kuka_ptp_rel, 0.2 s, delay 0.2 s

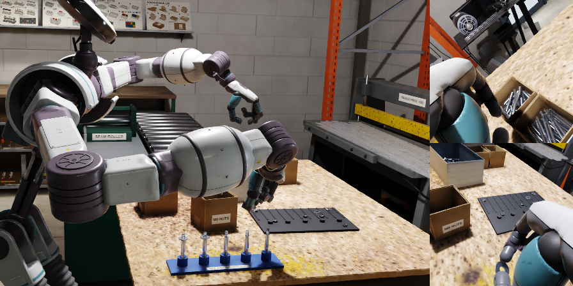R joints 79 70 -53 102 115 -76 -26, 602 -325 140, -31 17 -94, 51 86 -1, 7, tips 24 37 133, 27 73 136, 9 55 82. L joints 128 84 -98 122 73 -68 41, 616 423 222, 0 0 -100, -100 0 0, 8, tips 24 -38 133, 26 -79 136, 9 -54 93. Torso joints 498. Base. Camera 482 -1726 615, 1 98 -21, 100 0 4

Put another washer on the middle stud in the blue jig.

R: PTP_REL {A1 -1.73, A2 -0.40, A3 -0.35, A4 -2.73, A5 2.70, A6 -3.79, A7 -4.67}
R: GRIP(0.0)
